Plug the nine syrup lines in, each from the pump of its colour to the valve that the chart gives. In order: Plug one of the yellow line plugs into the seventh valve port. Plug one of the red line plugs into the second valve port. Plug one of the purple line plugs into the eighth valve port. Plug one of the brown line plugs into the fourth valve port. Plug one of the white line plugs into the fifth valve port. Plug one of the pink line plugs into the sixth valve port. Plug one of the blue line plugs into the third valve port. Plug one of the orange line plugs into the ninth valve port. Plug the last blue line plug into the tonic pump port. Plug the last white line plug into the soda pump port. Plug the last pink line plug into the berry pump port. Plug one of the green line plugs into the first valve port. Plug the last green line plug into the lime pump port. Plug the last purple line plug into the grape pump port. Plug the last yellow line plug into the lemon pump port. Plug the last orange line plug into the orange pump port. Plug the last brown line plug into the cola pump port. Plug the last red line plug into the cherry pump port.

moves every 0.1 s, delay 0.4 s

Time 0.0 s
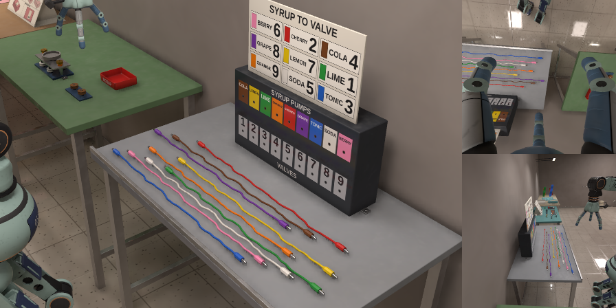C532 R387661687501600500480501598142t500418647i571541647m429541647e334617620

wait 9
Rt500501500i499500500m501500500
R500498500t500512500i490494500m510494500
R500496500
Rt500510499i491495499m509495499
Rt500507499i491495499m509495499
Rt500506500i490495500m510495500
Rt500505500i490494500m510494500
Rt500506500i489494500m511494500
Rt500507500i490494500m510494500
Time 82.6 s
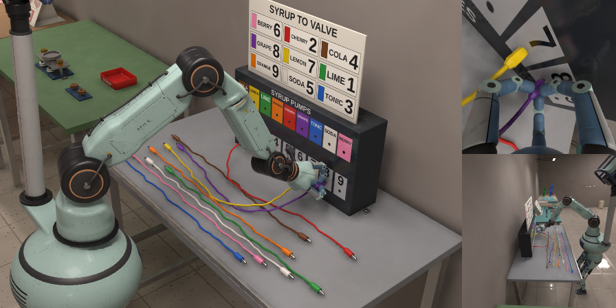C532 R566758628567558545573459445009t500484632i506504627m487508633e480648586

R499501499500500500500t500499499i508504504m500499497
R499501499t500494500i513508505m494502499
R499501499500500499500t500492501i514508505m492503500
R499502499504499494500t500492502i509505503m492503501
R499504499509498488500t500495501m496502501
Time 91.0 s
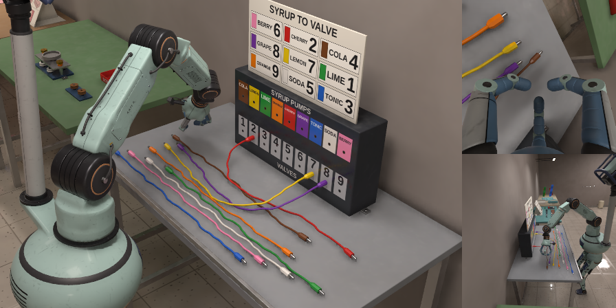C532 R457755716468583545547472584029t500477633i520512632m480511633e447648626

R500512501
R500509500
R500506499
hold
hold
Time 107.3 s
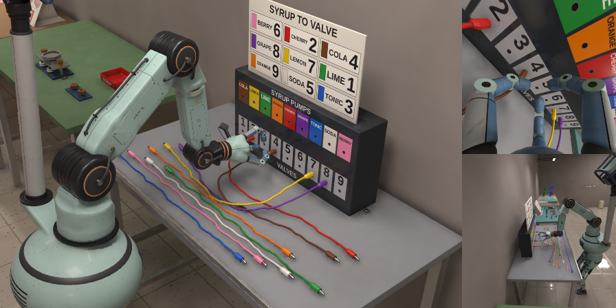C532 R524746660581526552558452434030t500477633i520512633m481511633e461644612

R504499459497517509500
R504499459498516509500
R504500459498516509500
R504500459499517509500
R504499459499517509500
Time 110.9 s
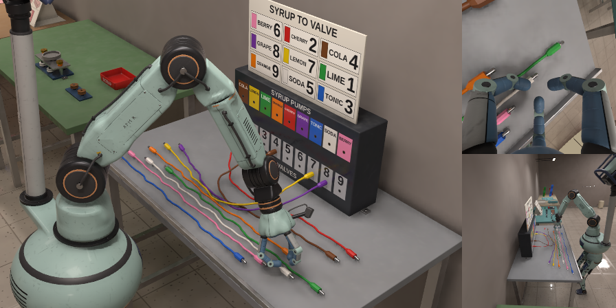C532 R535766545527589463457477413030t500477633i520512633m481511633e475636568

R494505496
R491501494
R490500492
R490500492
R490500492
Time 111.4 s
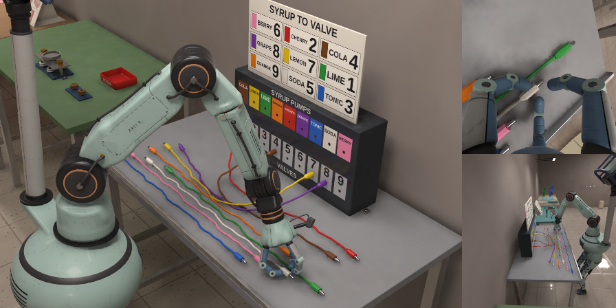C532 R535773544527589464458477412030t500477633i520512633m481511633e478640568

R490500493
R490500492
R490500492
R490500493
R489500493
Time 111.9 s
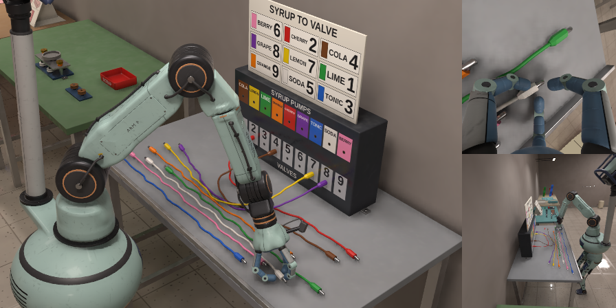C532 R530773540528589464458477412030t500477633i520512633m481511633e476638565

R491499493
R494497495
R498493498
R501490501
R501493501
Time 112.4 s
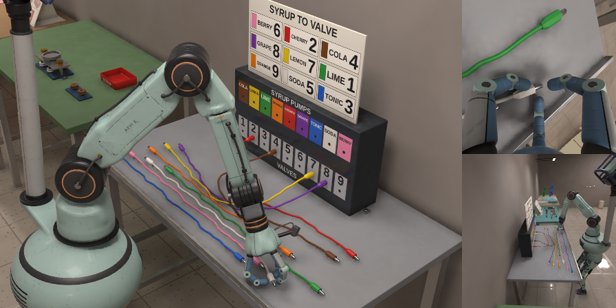C532 R524773536528589464458477412030t500477633i520512633m481511633e475636563

hold
hold
R500482503498506499500
R499466508497512498500
R495467519496514498500
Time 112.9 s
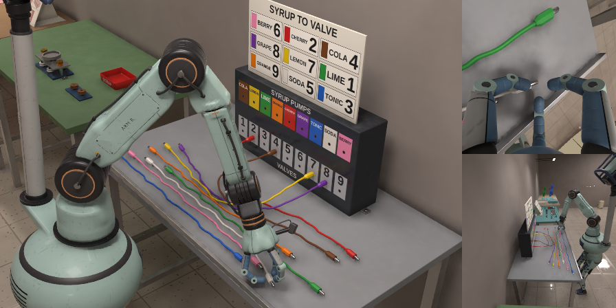C532 R524769535528589464458477412030t500477633i520512633m481511633e472634563

R491480527496514498500
R492494527496512499500
R494506520497510499500
R497511512498508499500
R499511505499505500500
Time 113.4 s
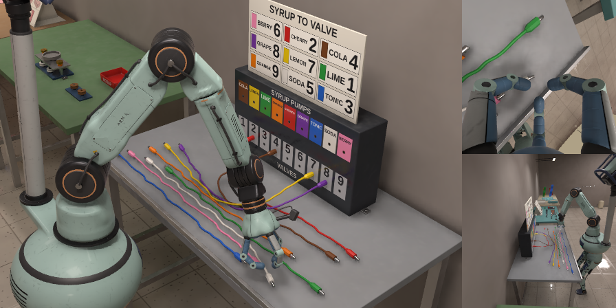C532 R522758540524586455443475422030t500477633i520512633m481511633e464627570

R499510501
R499508500
hold
hold
hold
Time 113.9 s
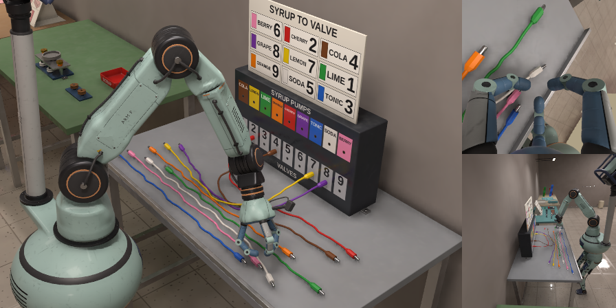C532 R520761548518584448432473432030t500477633i520512633m481511633e468631575

R503505496500501500500
R505510492500502500500
R505512491500502500500
R505512491500502500500
R505512491500502500500
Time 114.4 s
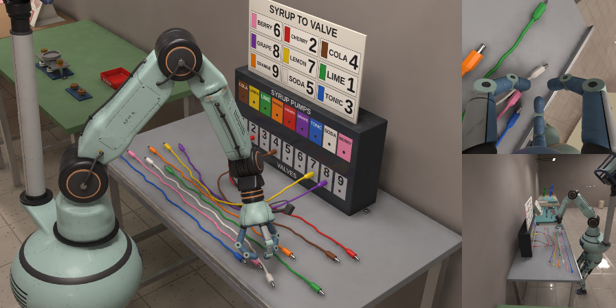C532 R520762548518584449432473432030t500477633i520512633m481511633e470633575

R505511491500503500500
R504510493
R502510495500501499500
R501509497
R501507499
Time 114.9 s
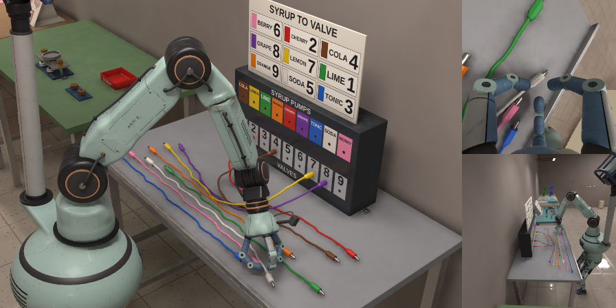C532 R522769543515584448429472435030t500477633i520512633m481511633e476638573

R500505500
R500504500
hold
R500501500m499500500
hold
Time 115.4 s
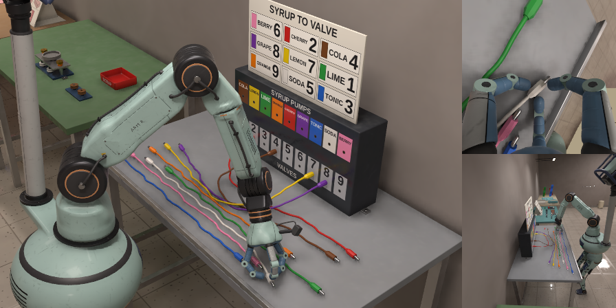C532 R523774541515584447428473436030t500477633i520512633m481511633e479641572

hold
R499502500t500505500i495497500m504497500
hold
R499503500
Rt500503500i499500499m504497500
R500504500t500503500m504497500
Rt500499500i499500500m504497500
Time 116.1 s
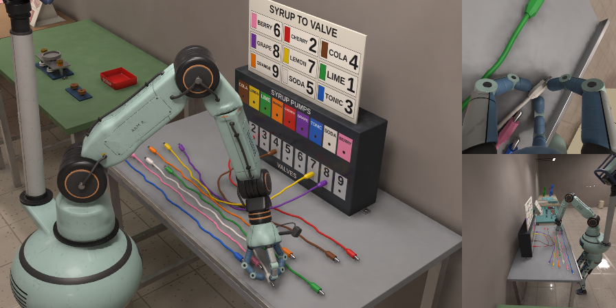C532 R523774541515584448428473436023t500481632i518510633m484510632e479642572

R500504500t500500499i496498499m501498499
Rt500501498i493496497m502497497
Rt500502499i494497498
Ri494497498
hold
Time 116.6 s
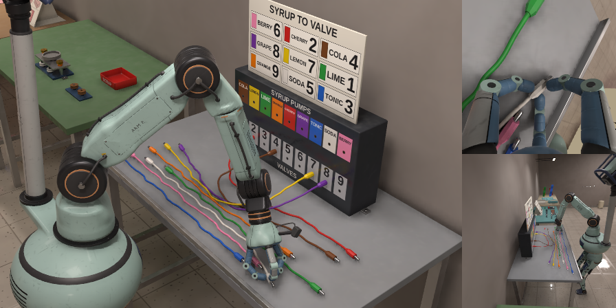C532 R523774541515584448428473436020t500483632i519510632m488509633e479642572

hold
R499497500492500499500
R499491501485501497500
R500486502482501495500t500503498m503496498
R499485502482500495500t500504498m504496498
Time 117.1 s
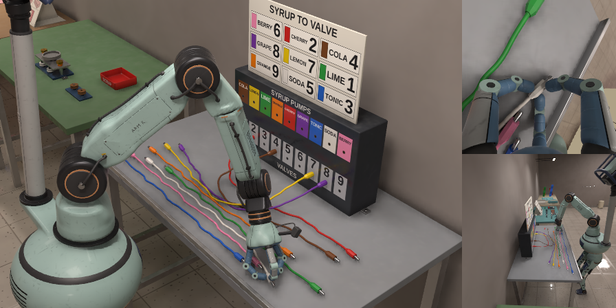C532 R523774541516584447428473436019t500483632i518510631m488509631e479642572

R499486502482500495500t500505498i498499500m505495497
R499484502482499495500t500505498m506494496
R499480506487494496500t500506497i497498499m507493495
R499477511493488498500i497498499m507492494
R498480518497484500500t500507496i496498498m508492493
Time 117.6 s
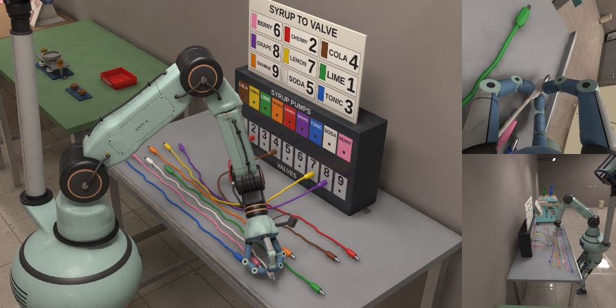C532 R523767541521562425425461446014t500484632i513507630m488508632e480646582

R499485526500482501500i498499499
R500490532501482501500i498499500m507491493
R501492535502482501500i499499500
R501493536502482501500
R500493537502481501500t500508495i498499500m508490492
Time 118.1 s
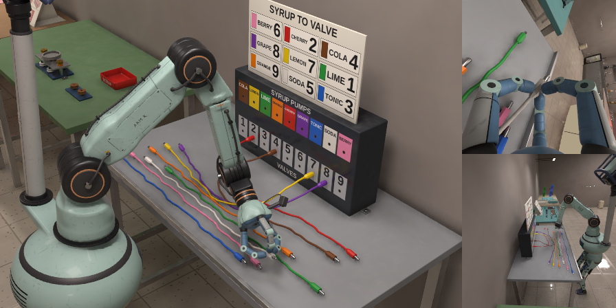C532 R523756549541552425437457435013t500484632i511506630m488508632e473640588

R500493538502481502500t500507496i500499501m507490493
R501493536501482502500t500507495i499499500m508490492
R502493536501482502500t500509495i498498500m509489491
R502493537501481502500t500508495i499499501m508489492
R501493537501481502500t500509494i498499500m509488490
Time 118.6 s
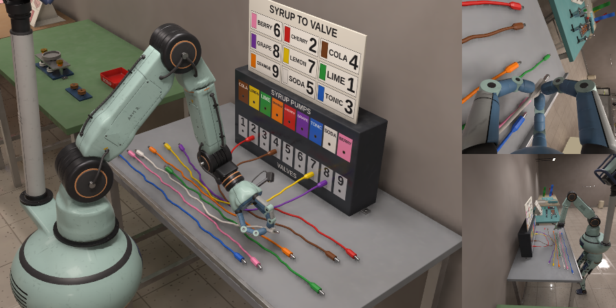C532 R524752570563555446464458416013t500484632i511506630m488508632e464634593

R501494536502481502500t500510493i497498499m510487489
R501493537502481502500t500509494i499499500m509488490
R502493537501481502500i498498499m510487489
R502493537500481502500t500510493m511487488
R502494537501481502500
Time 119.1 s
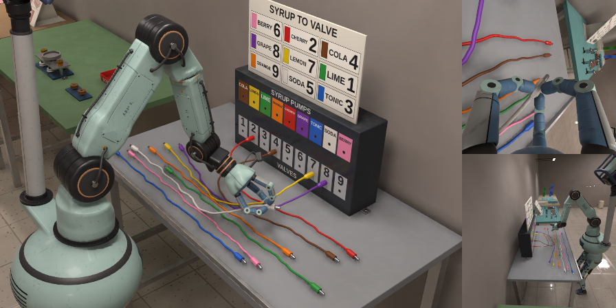C532 R525749591576559471497459409012t500484632i511506631m488508633e457629594

R502494537501481502500
R502496536500481502500
R503497537500481503500
R503498538500481503500i499499500m510486488
R503499538500481502500
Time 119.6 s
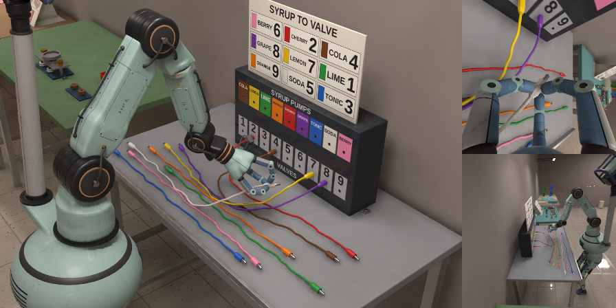C532 R526745612579562499530460413012t500484632i511506631m488508633e452626593

R503500537500481502500
R503501537500481502500
R503503536500481502500
R503509535500482502500
R503515533500485502500i500499501
